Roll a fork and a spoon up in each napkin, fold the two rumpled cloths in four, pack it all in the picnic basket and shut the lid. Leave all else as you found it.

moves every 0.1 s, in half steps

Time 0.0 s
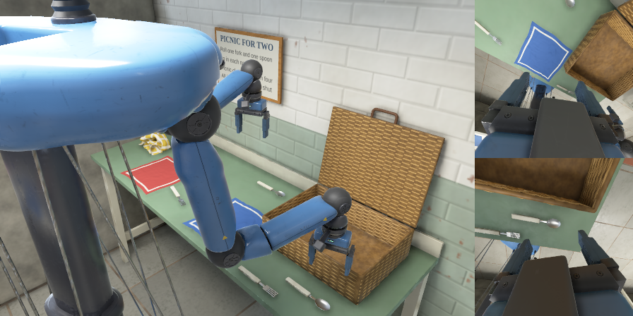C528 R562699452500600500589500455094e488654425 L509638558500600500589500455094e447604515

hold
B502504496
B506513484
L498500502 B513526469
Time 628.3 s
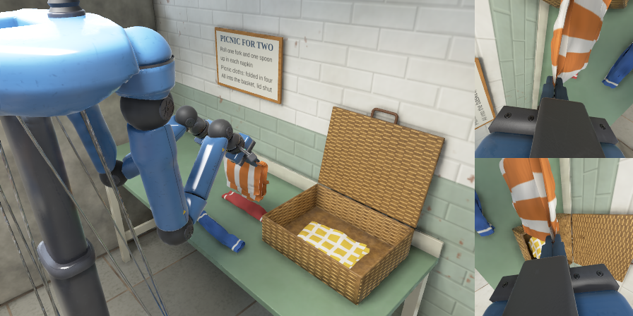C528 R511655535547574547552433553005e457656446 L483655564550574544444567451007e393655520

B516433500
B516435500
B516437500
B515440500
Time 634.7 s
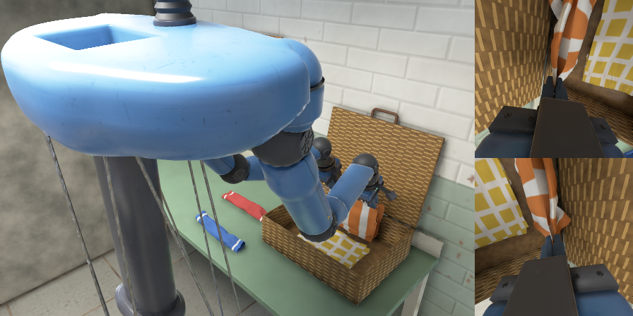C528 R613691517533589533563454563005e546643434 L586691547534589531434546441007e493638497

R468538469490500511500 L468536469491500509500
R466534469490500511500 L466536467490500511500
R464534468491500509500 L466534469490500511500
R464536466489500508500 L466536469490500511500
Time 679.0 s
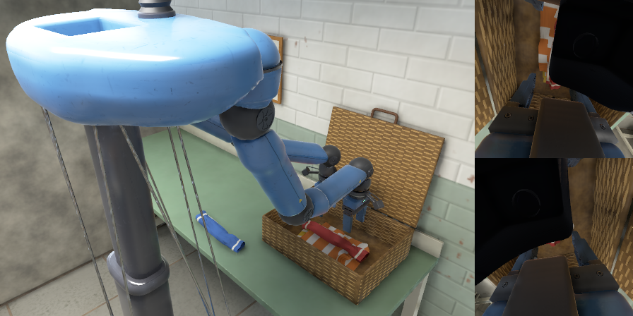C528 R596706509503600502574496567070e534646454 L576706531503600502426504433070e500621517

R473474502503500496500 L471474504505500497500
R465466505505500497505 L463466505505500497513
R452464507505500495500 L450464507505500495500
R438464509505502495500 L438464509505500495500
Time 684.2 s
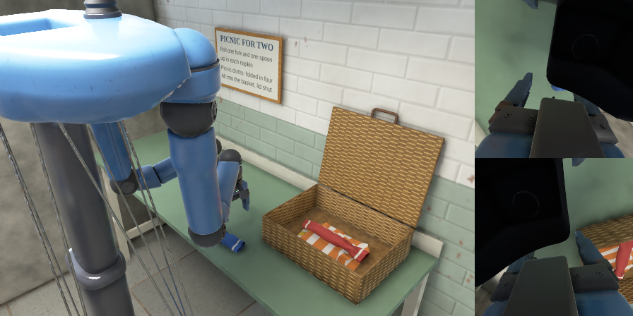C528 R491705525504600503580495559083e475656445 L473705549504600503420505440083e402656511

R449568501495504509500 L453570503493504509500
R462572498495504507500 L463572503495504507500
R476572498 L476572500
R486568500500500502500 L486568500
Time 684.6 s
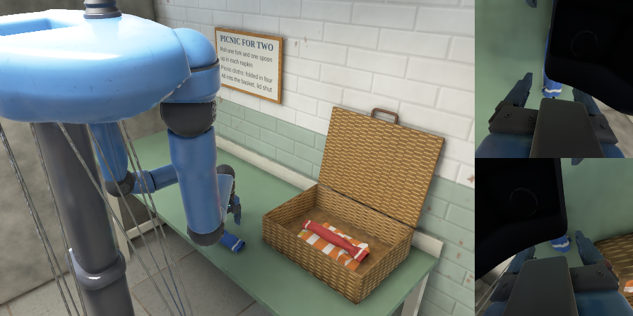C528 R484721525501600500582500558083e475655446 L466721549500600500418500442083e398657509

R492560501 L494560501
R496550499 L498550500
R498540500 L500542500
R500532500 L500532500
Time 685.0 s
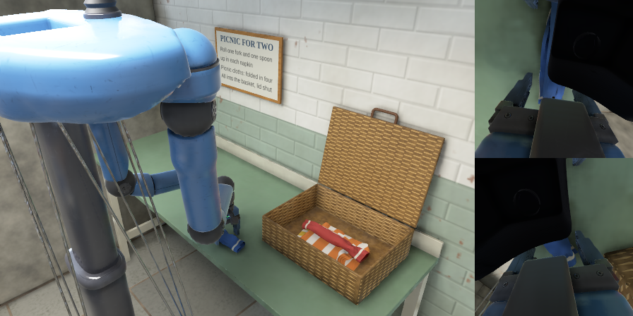C528 R483732525500600500582500558083e475655447 L465732550500600500418500442083e399657509

R500522500 L500522500
R500514500 L500514500
hold
hold
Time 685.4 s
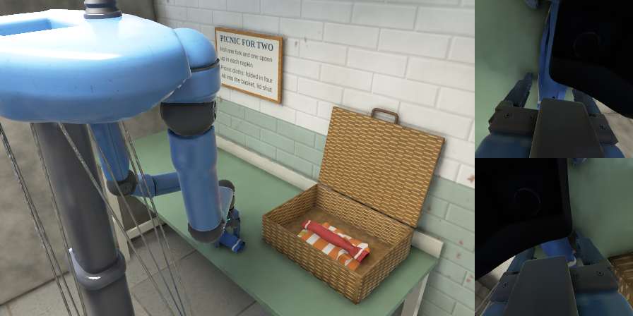C528 R483735525500600500582500558083e475655448 L466735550500600500418500442083e399657510

hold
R500500500500500500497 L498500500500500500497
R500500500500500500496 L498500500500500500496
hold
hold
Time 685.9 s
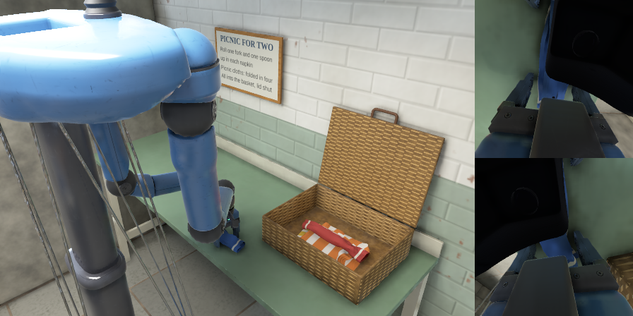C528 R483735525500600500582500558079e475655448 L465735550500600500418500442079e399657509

R500500500500500500497 L500500498500500500497
hold
R500498500500500500497 L500500500500500500497
hold
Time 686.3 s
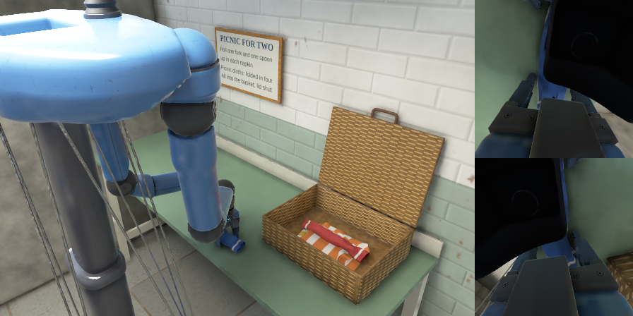C528 R483735525500600500582500558073e475655448 L465735550500600500418500442073e399657509

R500500498500500500497 L500498500500500500497
hold
R500500500500500500497 L500500500500500500497
hold
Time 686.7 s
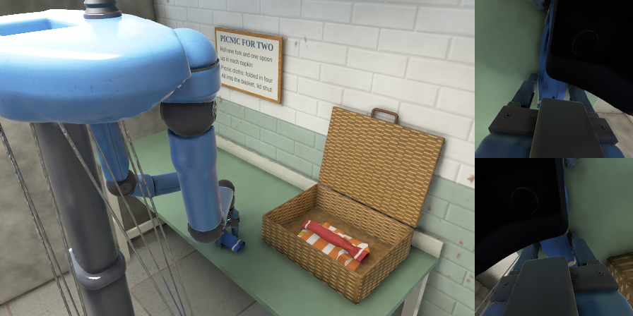C528 R483735525500600500582500558067e475655448 L465735550500600500418500442067e399657509

R500500500500500500497 L500500500500500500497
hold
R500500500500500500497 L500498500500500500497
hold
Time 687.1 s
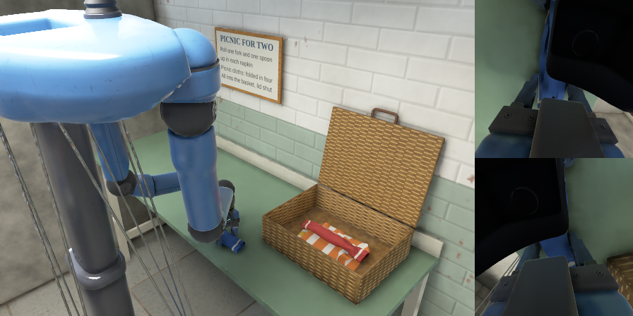C528 R483735525500600500582500558061e475655448 L465735550500600500418500442061e399657509

R500498500500500500497 L500500500500500500497
hold
L500500500500500500497
hold
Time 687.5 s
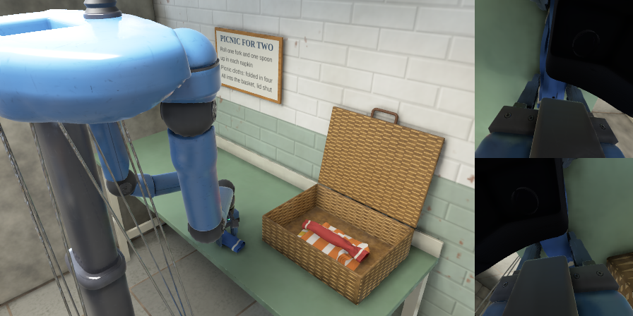C528 R483735525500600500582500558058e475655448 L465735550500600500418500442055e399657509

hold
hold
R500500500500500500497 L500500500500500500497
L500500500500500500496
L500498500500500500497
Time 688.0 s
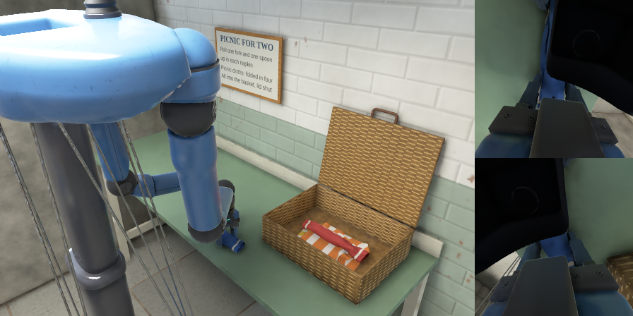C528 R483735525500600500582500558056e475655448 L465735550500600500418500442049e399657510

hold
R498500500500500500497 L500500498500500500497
hold
R500500500500500500497 L498500500500500500497
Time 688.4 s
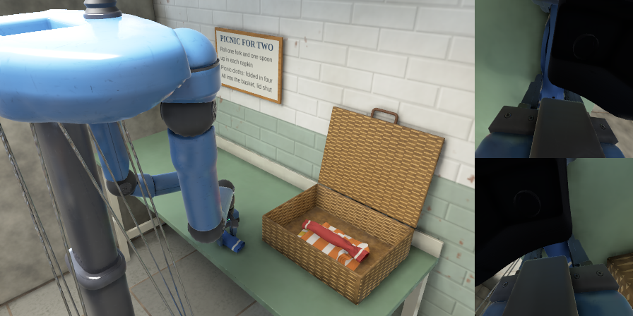C528 R483735525500600500582500558049e475655448 L466735549500600500418500442043e399657510

hold
R500498500500500500497 L500500500500500500497
hold
R500500500500500500497
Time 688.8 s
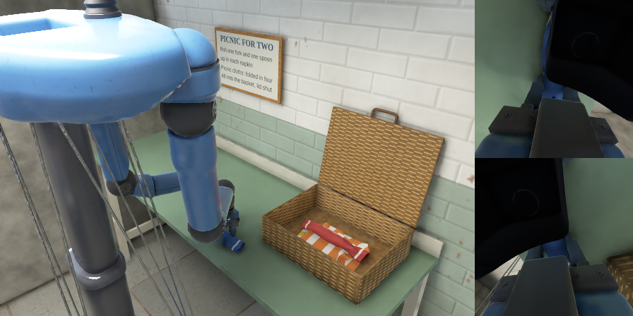C528 R483735525500600500582500558046e475655448 L465735550500600500418500442040e399657509

hold
R500500500500500500497
hold
L500500500500500500503
hold
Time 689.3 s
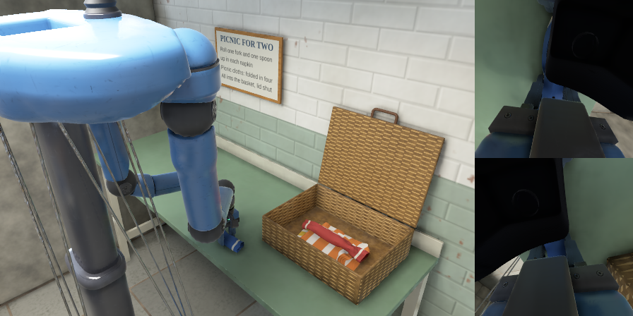C528 R483735525500600500581500558040e475655448 L465735550500600500418500442040e399657509

R500500500500500500497 L500498500500500500497
R500500500500500500496
R500500500500500500497 L500500500500500500497
L500500500500500500497
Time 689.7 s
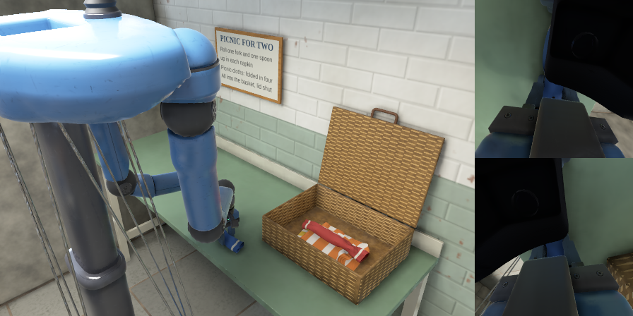C528 R483735525500600500581500558035e475655448 L465735550500600500418500442037e399657509

R500500500500500500497
L500500500500500500497
R500500500500500500497
L500500500500500500497
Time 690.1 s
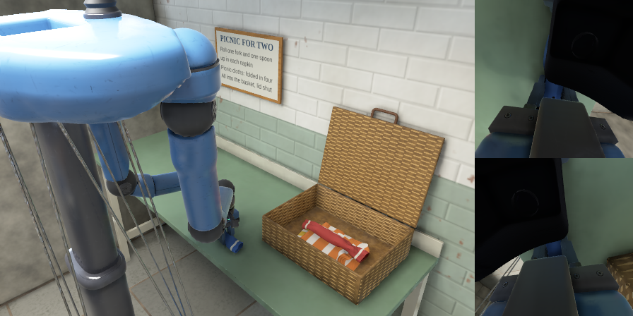C528 R483735525500600500581500558029e475655449 L465735550500600500418500442034e399657510

R500500500500500500497 L500498500500500500497
hold
L500500500500500500497
L500500500500500500497
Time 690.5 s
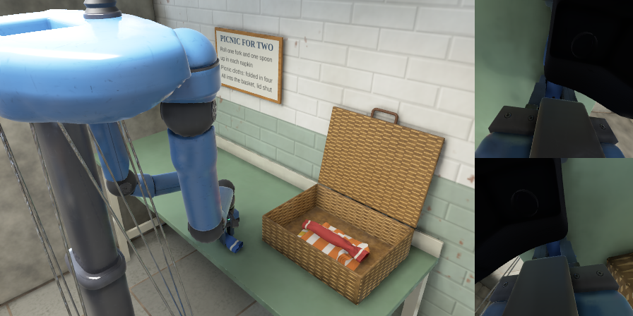C528 R483735525500600500581500558026e475655449 L465735550500600500418500442031e399657510

L500500500
hold
R500500498500500500503
hold
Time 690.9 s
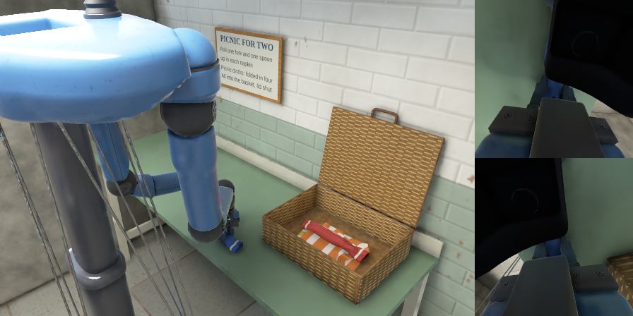C528 R483735525500600500582500558026e475655448 L465735550500600500418500442028e399657510

hold
R500500500500500500497
hold
hold
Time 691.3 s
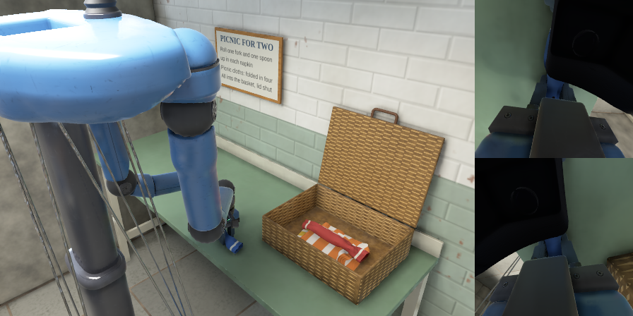C528 R483735525500600500582500558029e475655448 L465735550500600500418500442028e399657510

R500498500500500500509
hold
R500500500
hold
hold
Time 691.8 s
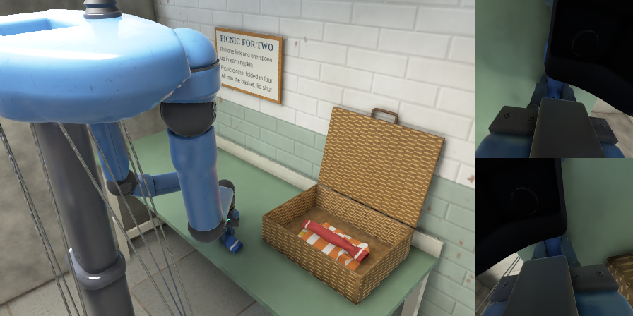C528 R483735525500600500582500558028e475655448 L465735550500600500418500442028e399657510

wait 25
R500500500500500500497 L500500500500500500497
R500500500500500500508 L500500500500500500508
hold
R500500500500500500508 L500498500500500500497
R500500500500500500497
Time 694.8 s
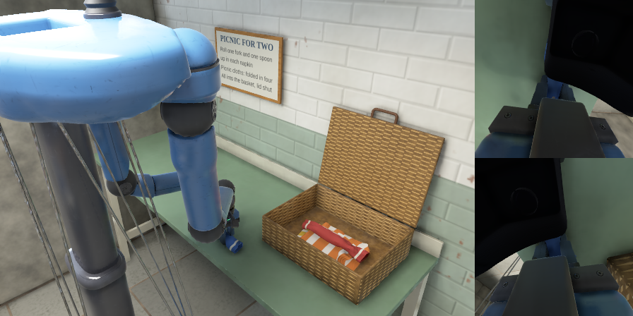C528 R483735525500600500582500558026e475655448 L465735550500600500418500442026e399657510

hold
L500500500500500500508
R498500500500500500508 L500500500500500500497
R500500500500500500497
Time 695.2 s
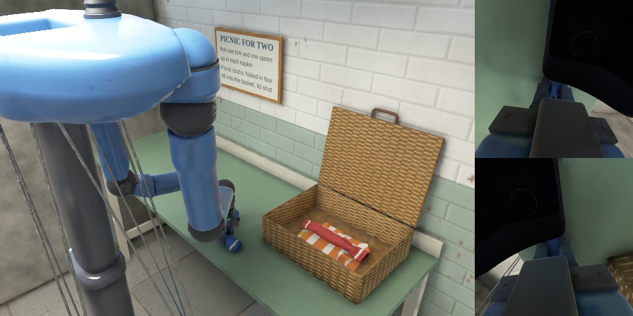C528 R483735525500600500582500558023e475655449 L465735550500600500418500443023e399656510

R500500500
hold
hold
hold
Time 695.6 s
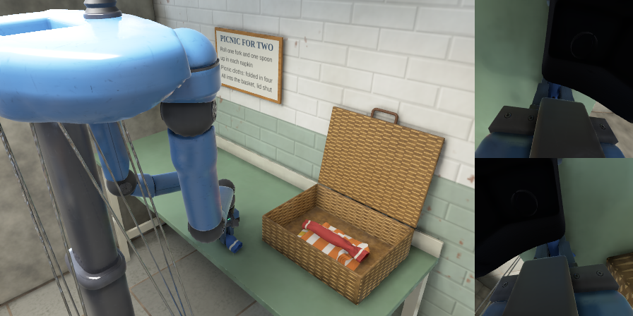C528 R483734525500600500582501558021e475655449 L465735550500600500418500443023e399656510

R500502498500500498497
hold
R500502500500500500500 L500502500
hold
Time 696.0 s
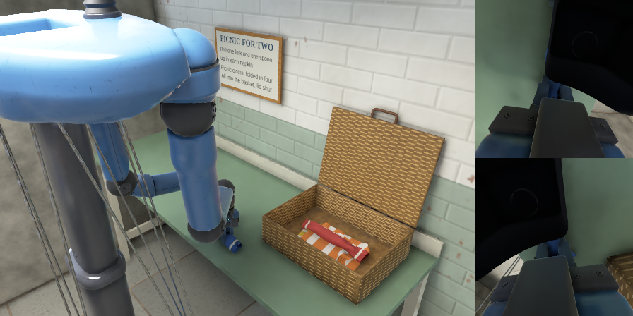C528 R483735525500600500582500558020e475655448 L465734550500600500418500443022e399657509

hold
hold
hold
R500496500 L500498500
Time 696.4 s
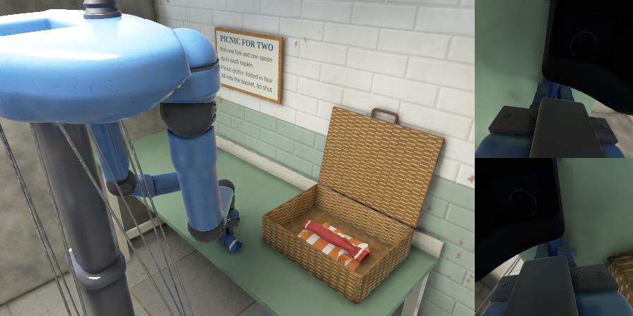C528 R483735525500600500582500557020e475655449 L465734550500600500418500443022e399657509

R500490500 L500492500
R500480500500498500497 L500482500
R500472500 L500472500
R500464500 L500464500500498500497
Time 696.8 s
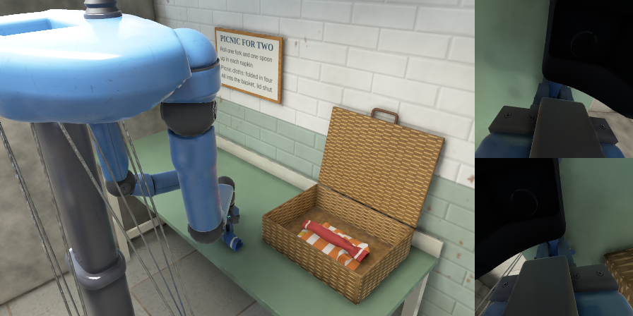C528 R483731525500600500581501558018e475655447 L465731550500600500418500443021e398657509

R500458500 L500460500
R500458500 L502458500
R500460500 L502458500
R502464500502500498500 L502464502502500502500
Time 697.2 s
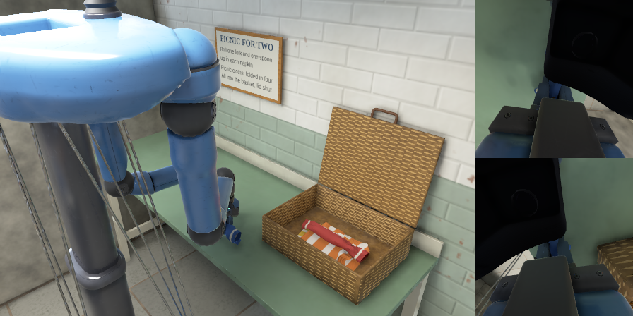C528 R483721525500600500582500558018e475655446 L466722550500600500419500442021e397657508

R502468500 L502470502
R500478500 L502478500
R500486500500500500497 L500486500500500500497
hold
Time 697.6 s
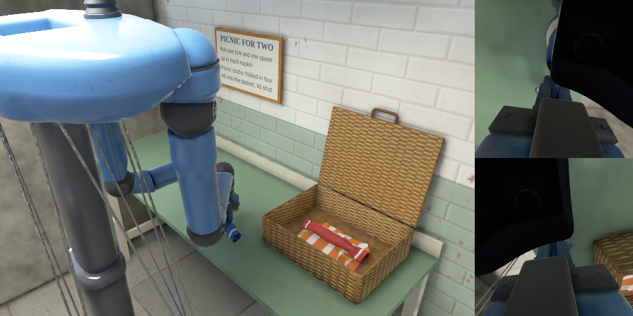C528 R483716525500600501582499558016e474655445 L466717550500600501418500442017e398657509

L498498500500500500497
R498500500500500500508
R498498500500500500497
hold
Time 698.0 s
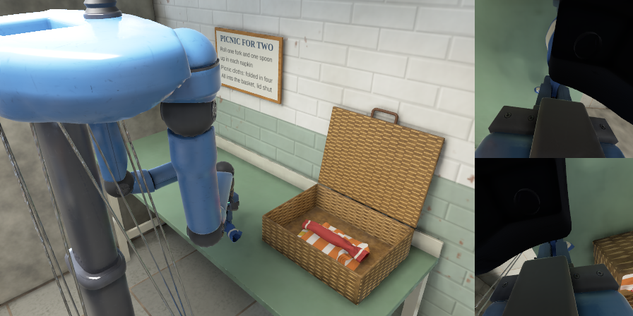C528 R483716525500600501582499558013e474655445 L466716550499600501418500442015e397657508

R500500500
R500500500500498500508
R500500500500498500497
hold
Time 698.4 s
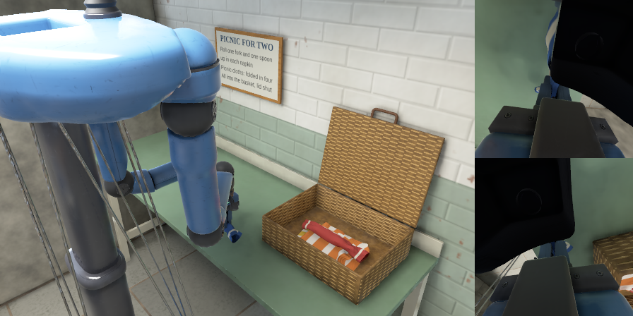C528 R483716525500600501581499558012e474655445 L466716550499600501418500442015e397657508

R500500500500502500497
hold
R500498500500500500497
hold
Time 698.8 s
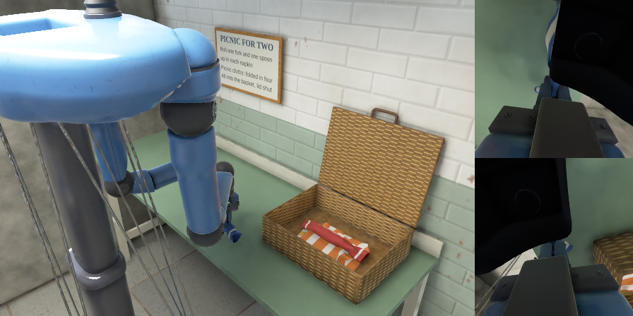C528 R483716525500600501582500558009e474655445 L466716550500600501419500442015e397657508

hold
R500500500
hold
hold
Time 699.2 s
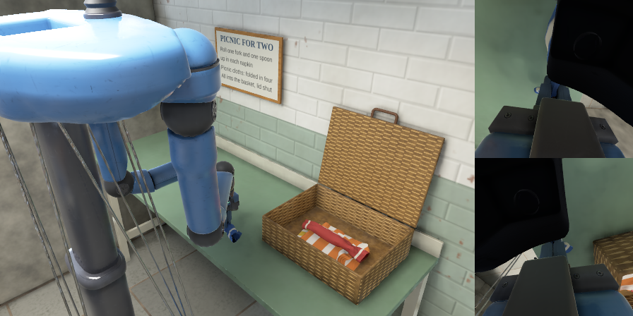C528 R483716525500600501582500558006e474655445 L466716550500600501419500442015e397657508

hold
hold
hold
R500500500500498498500
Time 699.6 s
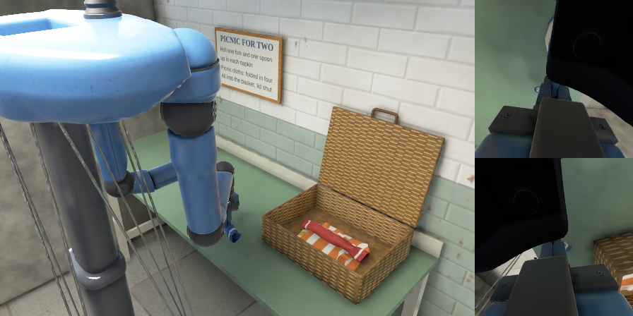C528 R483716525500600501582500558006e474655445 L466716550500600501419500442015e397657508

hold
hold
hold
hold
